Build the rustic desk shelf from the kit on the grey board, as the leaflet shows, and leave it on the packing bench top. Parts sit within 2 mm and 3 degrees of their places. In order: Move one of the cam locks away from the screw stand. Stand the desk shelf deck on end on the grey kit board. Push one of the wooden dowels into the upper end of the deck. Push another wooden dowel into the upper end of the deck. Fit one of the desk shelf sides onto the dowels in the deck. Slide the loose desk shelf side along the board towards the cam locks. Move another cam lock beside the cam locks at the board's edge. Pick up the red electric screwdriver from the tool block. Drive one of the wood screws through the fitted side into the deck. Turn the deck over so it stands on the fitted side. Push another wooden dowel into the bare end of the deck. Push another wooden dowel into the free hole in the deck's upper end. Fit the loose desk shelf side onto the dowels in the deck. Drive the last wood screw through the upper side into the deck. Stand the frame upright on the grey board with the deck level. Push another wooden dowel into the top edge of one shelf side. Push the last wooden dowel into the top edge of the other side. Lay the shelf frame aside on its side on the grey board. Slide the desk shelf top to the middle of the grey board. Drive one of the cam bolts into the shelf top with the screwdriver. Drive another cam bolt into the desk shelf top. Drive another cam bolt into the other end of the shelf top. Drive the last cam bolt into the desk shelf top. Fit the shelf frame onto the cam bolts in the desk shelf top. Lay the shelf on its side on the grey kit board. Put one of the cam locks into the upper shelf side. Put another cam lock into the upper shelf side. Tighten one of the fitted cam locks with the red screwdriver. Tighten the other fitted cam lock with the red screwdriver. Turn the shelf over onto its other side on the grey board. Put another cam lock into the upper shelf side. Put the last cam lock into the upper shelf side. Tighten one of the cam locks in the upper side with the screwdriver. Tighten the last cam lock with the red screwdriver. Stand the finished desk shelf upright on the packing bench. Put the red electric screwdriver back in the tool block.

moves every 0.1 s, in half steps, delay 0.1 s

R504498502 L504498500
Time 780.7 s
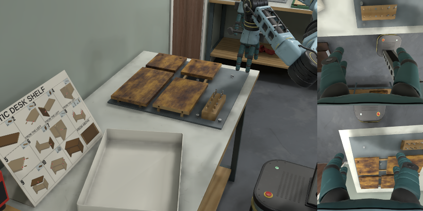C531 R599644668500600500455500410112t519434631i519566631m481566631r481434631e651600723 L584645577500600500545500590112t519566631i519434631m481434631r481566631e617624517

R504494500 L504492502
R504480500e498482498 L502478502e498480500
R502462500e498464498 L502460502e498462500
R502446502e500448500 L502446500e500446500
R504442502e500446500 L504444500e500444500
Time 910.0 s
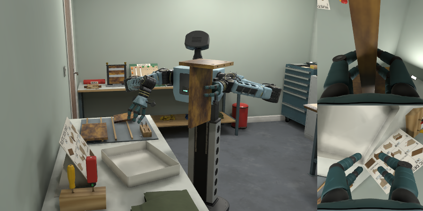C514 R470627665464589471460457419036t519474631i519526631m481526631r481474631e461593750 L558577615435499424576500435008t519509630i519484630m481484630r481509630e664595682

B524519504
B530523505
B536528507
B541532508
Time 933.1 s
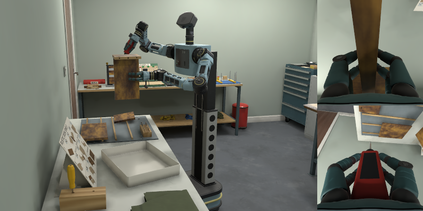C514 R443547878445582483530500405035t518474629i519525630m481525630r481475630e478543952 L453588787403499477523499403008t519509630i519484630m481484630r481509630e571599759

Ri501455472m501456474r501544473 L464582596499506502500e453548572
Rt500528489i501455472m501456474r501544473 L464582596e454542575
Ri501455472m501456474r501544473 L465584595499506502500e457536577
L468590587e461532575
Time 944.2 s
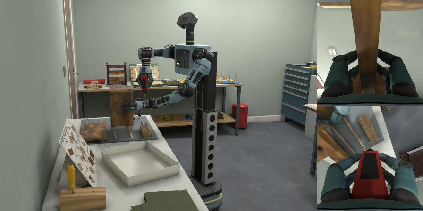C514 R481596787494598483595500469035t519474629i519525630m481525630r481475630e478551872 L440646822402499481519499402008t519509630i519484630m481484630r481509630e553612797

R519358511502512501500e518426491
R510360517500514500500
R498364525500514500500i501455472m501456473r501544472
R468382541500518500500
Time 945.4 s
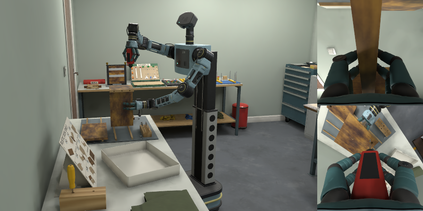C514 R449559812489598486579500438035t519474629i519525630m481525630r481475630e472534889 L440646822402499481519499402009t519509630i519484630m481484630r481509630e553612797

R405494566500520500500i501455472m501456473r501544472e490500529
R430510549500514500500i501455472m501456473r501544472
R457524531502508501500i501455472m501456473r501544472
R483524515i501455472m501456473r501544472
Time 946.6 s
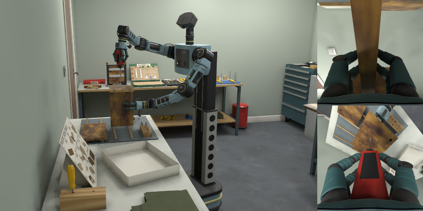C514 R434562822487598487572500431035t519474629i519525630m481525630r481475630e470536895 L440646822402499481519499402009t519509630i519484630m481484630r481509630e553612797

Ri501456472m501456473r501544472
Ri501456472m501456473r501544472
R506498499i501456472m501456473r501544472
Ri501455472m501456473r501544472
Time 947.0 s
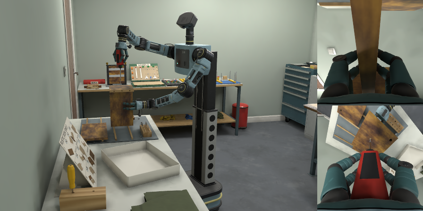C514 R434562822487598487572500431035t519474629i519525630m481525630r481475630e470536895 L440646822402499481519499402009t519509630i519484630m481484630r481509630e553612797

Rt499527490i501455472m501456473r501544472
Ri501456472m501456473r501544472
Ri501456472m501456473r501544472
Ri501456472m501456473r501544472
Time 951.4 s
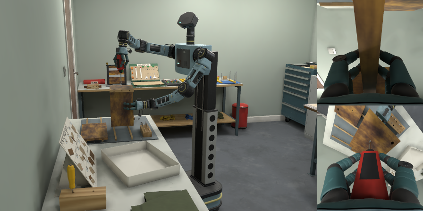C514 R435571822487598487573500431035t519474629i519525630m481525630r481475630e468541896 L441646822402498481519499402009t519509630i519484630m481484630r481509630e552612798

R497528501 L500500500
hold
hold
R498528499
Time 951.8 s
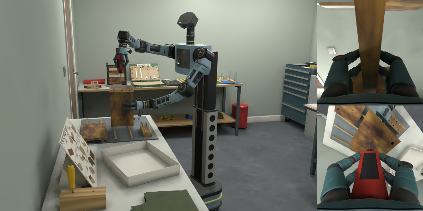C514 R435572822487598487573500431035t519474629i519525630m481525630r481475630e468542897 L440646822402498481519499402009t519509630i519484630m481484630r481509630e552612798

hold
hold
R497528501
hold
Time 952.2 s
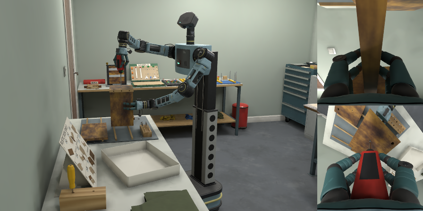C514 R435572822487598487573500431035t519474629i519525630m481525630r481475630e468542896 L440646822402498481519499402009t519509630i519484630m481484630r481509630e552612797

hold
R498528499
hold
hold
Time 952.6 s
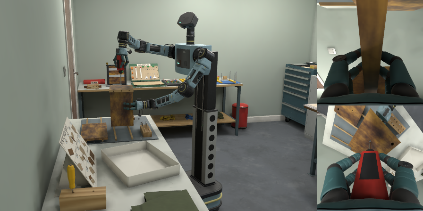C514 R435572822487598487573500431035t519474629i519525630m481525630r481475630e468542896 L440646822402498481519499402009t519509630i519484630m481485630r481509630e552612797

R497528501
hold
hold
hold
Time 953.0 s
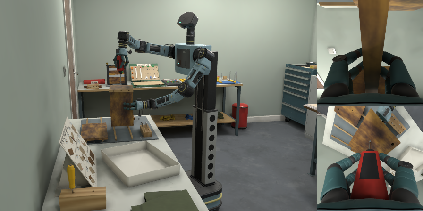C514 R435573822487598487573500432035t519474629i519525630m481525630r481475630e468542897 L440646822402498481519499402009t519509630i519484630m481485630r481509631e552612797

R498528499
hold
hold
R497528501
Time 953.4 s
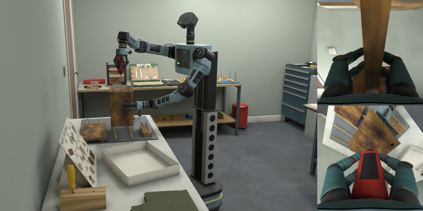C514 R435573822487598487573500432035t519474629i519525630m481525630r481475630e468542897 L440646822402498481519499402009t519509630i519484630m481485630r481509631e552612797

R497528501501504498500
hold
Li500546461
R498528499
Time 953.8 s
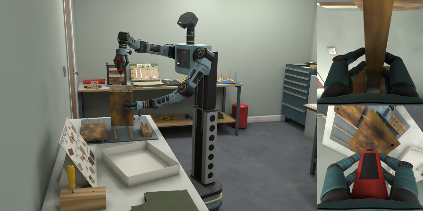C514 R435573822487598487573500431035t519474629i519525630m481525630r481475630e468542897 L440646822402498481519499402009t519509630i519485630m481485630r481510631e552612797

hold
hold
R498528499
hold
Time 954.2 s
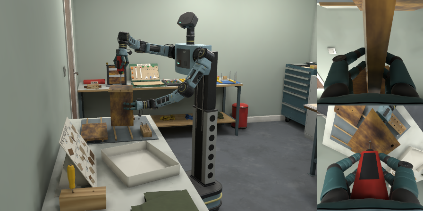C514 R435574822487598487573500431035t519474629i519525630m481525630r481475630e468543897 L440646822402498482518499402009t519510630i519485630m481485630r481510631e552612797

hold
R497528501
Lt500468478i500546462m500545464
R498528499
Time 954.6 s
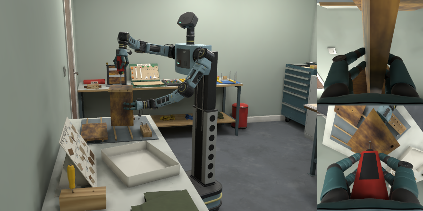C514 R435574822487598487573500431035t519474629i519525630m481525630r481475630e468543897 L440646822402498482518499402009t519510630i519485629m481485630r481510631e552612797

R498528499
R498528499
hold
R498528499
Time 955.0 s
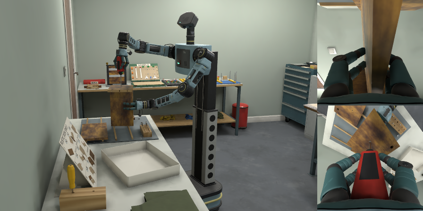C514 R435574822487598487573501431035t519474629i519525630m481525630r481475630e468543897 L440646822402498482518499402009t519510631i519485629m481485630r481510631e552612797

R498528499
R498528499
hold
R498528499
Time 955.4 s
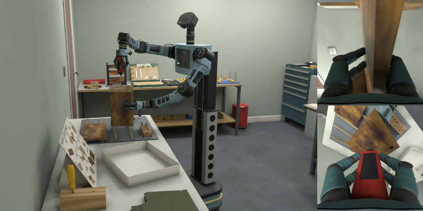C514 R435575822487598487573501431035t519474629i519525630m481525630r481475630e467543897 L440646822402498482518499402009t519510631i519485629m481486630r481511631e552612797

R498528499 Lt500467477i500545463m500544465r500454454
R498528499
R498528499
R497528498
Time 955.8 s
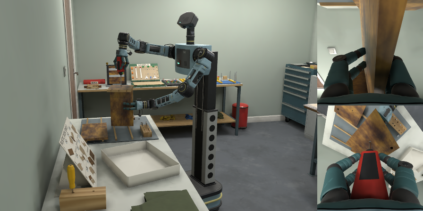C514 R435575822487598487573501431035t519474629i519524630m481525630r481475630e467543897 L440646822402498482518499402009t519510631i519486629m481486629r481511631e552612797

R497530498
Li500544464m500543466r500454453
R498528499
hold
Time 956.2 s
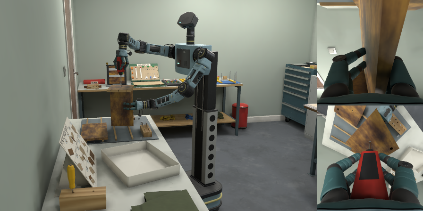C514 R435575822487598487573501432035t519473629i519524630m481525630r481475630e467543897 L440646822402498482518499402009t519511631i519486629m481486629r481511631e552612797

R498528499
R498528499 Lt500466476i500544466m500543468
R498528499
hold
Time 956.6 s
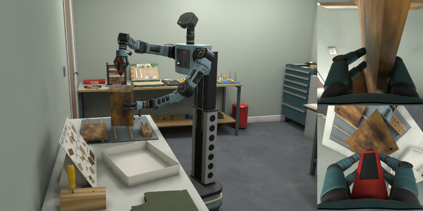C514 R435576822487598487573501432035t519473629i519524630m481525630r481475630e467544897 L440646822402498482518499402009t519511631i519486629m481486629r481511632e552612797

R497528498
R497528498
R498528499
R498528499
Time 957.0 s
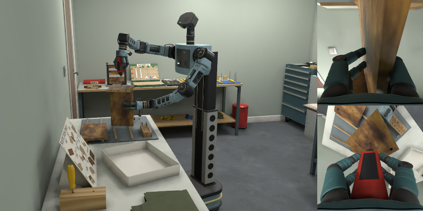C514 R435576822488598487573501432035t519473629i519524629m481525630r481476630e467544897 L440646822402498482518499402009t519511631i519486629m481486629r481511632e552612797

hold
hold
R497530498 Lt500466475r500453451
hold
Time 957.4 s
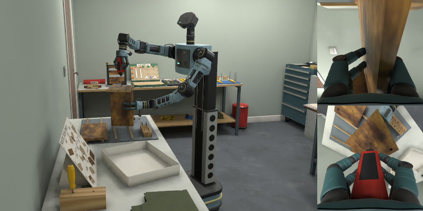C514 R435576822488598487573501432035t519473629i519524629m481525630r481476630e467544897 L440646822402498482518499402009t519511631i519486629m481486629r481511632e552612797

R497526498
R497506498
R496480502 Li500543467m500542469
R495464533496510507500
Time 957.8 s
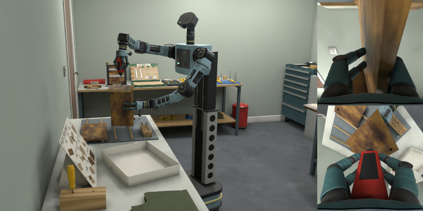C514 R434576822488599488573500432035t519474629i519525630m481525630r481475630e468543897 L440646822402498482518499402009t519511631i519486629m481486629r481511631e553612797

R494454573490514515500
R494458612484518523500
R494470631482518524500 Li500544467r500453450
R490478636480518525500e510514654 Li500545466m500544467r500454451
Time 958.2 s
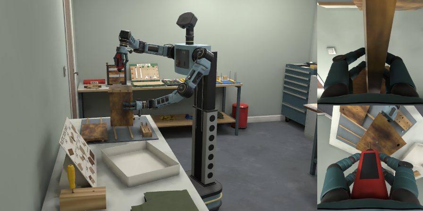C514 R432569836476595482566502425035t519474629i519525630m481525630r481475630e466544915 L440646822402498481519499402009t519509630i519485630m481485630r481510631e553612797

R489484635483520525500e525512649
R490484633483520525500 Li500546464m500545465r500455452
R491484631483520525500
R491486631483518525500
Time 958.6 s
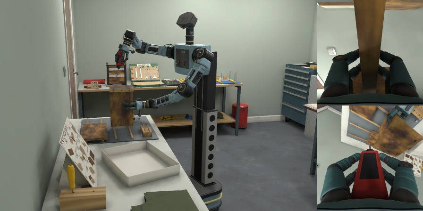C514 R430567859460588475557503418035t519474629i519525630m481525630r481475630e471547941 L440646822402498481519499402009t519509630i519484630m481484631r481509630e553612797

R490488633484518523500
R490490633485516522500 L504488501
R490492633485516522500 L506474499
R489494630487514520500 L506450499
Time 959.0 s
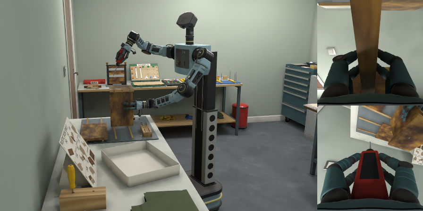C514 R427565882446579472548502412035t519474629i519525630m481525630r481475630e486550962 L440646822402499481519499402008t519508629i519483630m481484631r481509630e553612797

R492494630489514519500 L504430498496500502500t499469478i500547462m500546464r500456453
R494496624490514518500 L507428497481500499500
R495496615492512516500 L506440494463500494500m500547463r500457455
R495498596492510512500 L504460493448500491500
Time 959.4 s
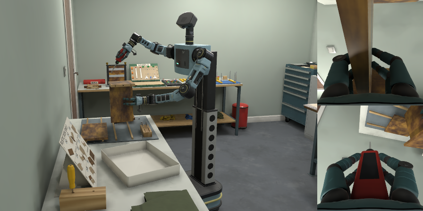C514 R424565903435570471541501409035t519474629i519525630m481525630r481475630e505551975 L440635822402499481519490402008t518508629i519483631m481483631r481508629e556613792

R497498575494508508500e563508525 L503474492441500491500
R497498547497506505500 L503482492439498490500e490490483
L504484491437498489500t500470479i500548460m500548462e490488483
R504496505 L507484490437498489500
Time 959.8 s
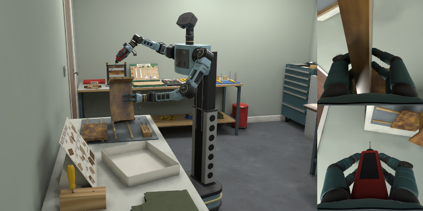C514 R423565913431567472538500407035t519474629i519525630m481525630r481475630e514552978 L440632821402499481518455412008t518508629i519483631m481483631r481508629e555611789

L506486492437500489500
L507488490437500489500
L506488492437500489500
L506488492439500490500
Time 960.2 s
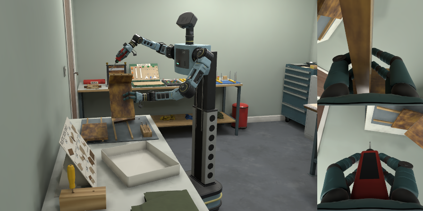C514 R423565913431567472538500407035t519474629i519525630m481525630r481475630e514552978 L441631819402499481513425435008t518508629i519483631m481483631r481507629e555610786

L506490492439498490500r500458456
L506492492439498490500
L506494492440498489500
L506494492440500489500m500548461r500458457
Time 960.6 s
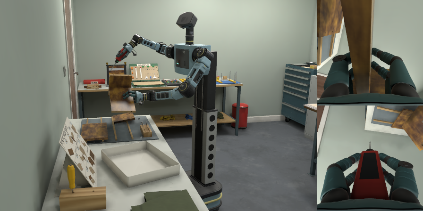C514 R423565913431567472538500407035t519474629i519525630m481525630r481475630e514552978 L441630818402499480507406467008t518508629i519483631m481482631r481507629e554608784

L506494492440500489500e487484484
L507496493440500489500
L506498492439500490500t500470480r500458459
L506502492440500489500
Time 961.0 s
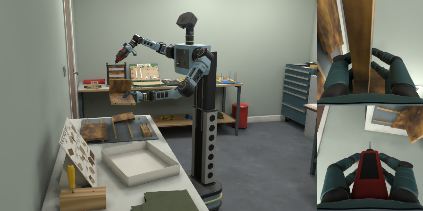C514 R423565913431567472538500407035t519474629i519525630m481525630r481475630e514552978 L441630817402500481499400503008t518508629i519483631m481482631r481507629e552606781

L506502492440500489500
L506502492440500489500
L506504492440500489500
L506506492439500490500
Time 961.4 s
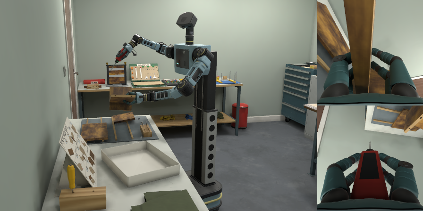C514 R423565913431567472538500407035t519474629i519525630m481525630r481475630e514552978 L441632815402500481492408539008t518508629i519483631m481482631r481506629e551604779

L506508492439500490500m500549460r500459460
L506508492440500489500
L506510492440500489500
L507512490440500489500
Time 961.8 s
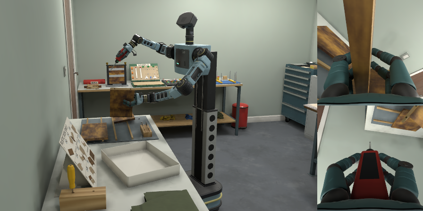C514 R423565913431567472538500407035t519474629i519525630m481525630r481475630e514552978 L441634814402501481486430570008t518508629i519483631m481482631r481506629e549603779

L506512492440500489500
L506512492440500489500
L506514492439500487500e484486502
L506514492437502489500
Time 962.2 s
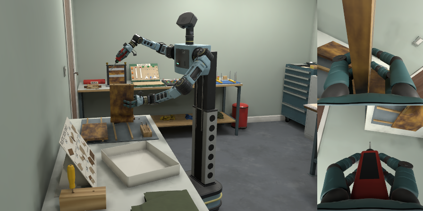C514 R423565913431567472538500407035t519474629i519525630m481525630r481475630e514552978 L442637813402501481482461590008t518508629i519483631m481482631r481507629e548602778

L506514492440502489500t501470480i500548459m500549459r500459461
Ri500455471r500545472 L506524492446500490500
L506532492455500491500
L505536496472500495500
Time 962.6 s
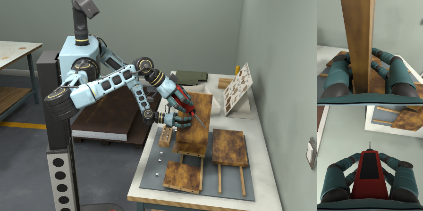C526 R528631528574567504495500600035t519474629i519525630m481525630r481475630e420618497 L544708630599501485486494401008t518508629i519483631m481482631r481507629e457667695

L495532503
L495520503504500499500
Lm500549458r500459462
hold
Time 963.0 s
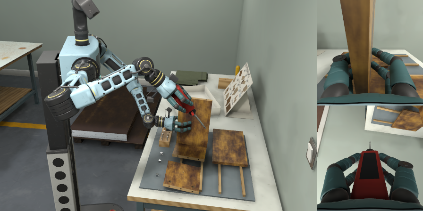C526 R528632527574567504495500600035t519474629i519525630m481525630r481475630e420618497 L544713630599501485485501401008t518508629i519483631m481482631r481507629e456668692

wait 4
L496496501
L496496501501500498500
hold
Lt500471481i500549458
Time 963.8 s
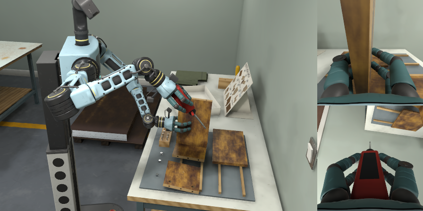C526 R528632528574567504495500600035t519474629i519525630m481525630r481475630e420618497 L544713630599502485485501401009t518508629i519483631m481482631r481507629e456668692

R495496505
hold
hold
L498498501499500498500
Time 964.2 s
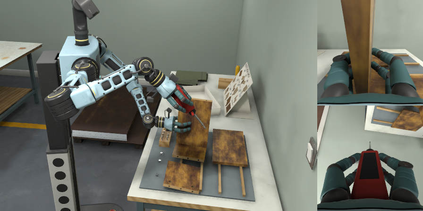C526 R528632528574567504495500600035t519474629i519525630m481525630r481475630e420618496 L544713630599502485485502401009t518508629i519483631m481482631r481507629e456668692

L496504501497500497500m500549457r500459463
L496510501495500497500
L494514498493500496500
L494512498493500496500
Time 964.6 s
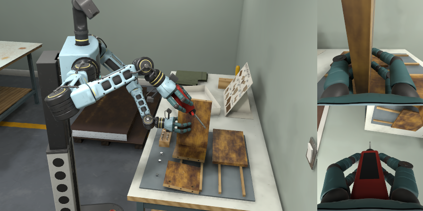C526 R528632528574567504495500600035t519474629i519525630m481525630r481475630e420618496 L544715630599500485485500401009t518508629i519483631m481483631r481507629e456669690

L494510500495500497500
L496504501
L496500501
hold
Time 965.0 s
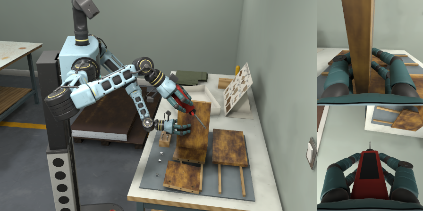C526 R528632528574567504495500600035t519474629i519525630m481525630r481475630e420618496 L544717630599499485485498401009t518508629i519483631m481483631r481507629e455670687

hold
R496496501
L497498503
L498498508i500548457r500459464 B500499499
L496498515 B500498497
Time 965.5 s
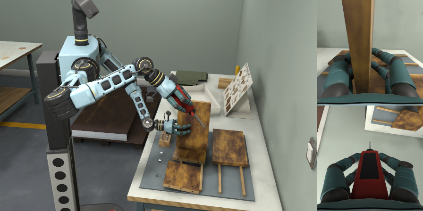C526 R528631528574567504495500600035t519474629i519525630m481525630r481475630e420618496 L544717630599499485485498401009t518508629i519483631m481483631r481507629e455670687

L496498524499498498500 B500496495
L494498531499496498500 B500494493
L493498542498494499500 B500492490
L493498550498494499500 B499490488
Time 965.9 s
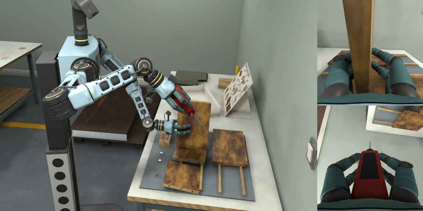C526 R527631524574567502497500600035t519474629i519525630m481525630r481475630e418618494 L544717630599499485485498401009t518508629i519483631m481483631r481507629e456670688

L491498558498494499500 B499488486
L492498564499494498500 B499487485
L490498572499492498500 B500486483
L490498578499492498500 B499485482
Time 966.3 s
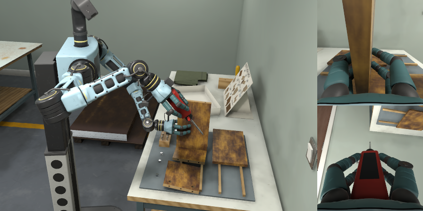C526 R523631514574567500501500600035t519474629i519525630m481525630r481475630e413618488 L544717629599499485485498401009t518508629i519483631m481483631r481507629e458669688

L489498584499490498500 B499484480
L489498588499490498500t501471481i500548456r500460465 B499484480
L487498592499490498500e490486553 B500483479
L488498594498490499500 B499483479
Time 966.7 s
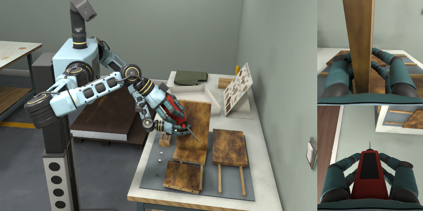C526 R517631501574567495506500600035t519474629i519525630m481525630r481475630e406618481 L544717628599499484484498401009t519508629i519484631m481483631r481507629e461668687

L490498594498490499500 B499483479
L490498594498490499500 B499483479
L488498592499490498500 B499483479
L489498590499490498500 B499483480
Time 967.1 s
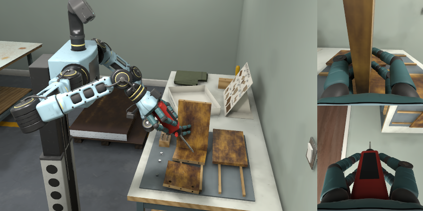C526 R510631487574567491512500599035t519474629i519525630m481525630r481475630e398618474 L544717628599499484484497401009t519508629i519484631m481483631r481507629e463665686

L490498584499490498500 B499484481
L490498580499490498500 B500485482
L491498574499492498500 B500487484
L493498568498492499500t500471482m500549456r500460466 B500488486
